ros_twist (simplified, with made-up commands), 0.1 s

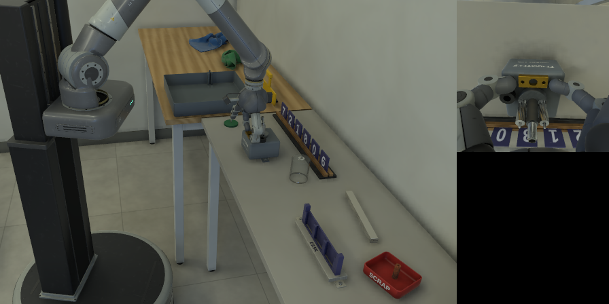R 558 149 72, 0 0 -100, -32 95 0, 49, tips 0 -37 158, 30 125 157, 0 35 161, -30 124 157. Base. Camera 590 -1248 829, -6 86 -51, 99 10 4

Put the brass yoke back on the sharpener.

twist: {linear: {x: 0.000, y: 0.000, z: 0.000}, angular: {x: 0.00, y: 0.00, z: 0.00}}
gripper: {position: 0.040}
thumb: {thumb_x: 0.000, thumb_y: 0.000, thumb_z: 0.000}
index: {index_x: 0.000, index_y: 0.000, index_z: 0.000}
middle: {middle_x: 0.000, middle_y: -0.010, middle_z: 0.000}
ring: {ring_x: 0.000, ring_y: 0.000, ring_z: 0.000}
cmd_vel: {linear: {x: 0.000, y: 0.000}, angular: {z: 0.00}}
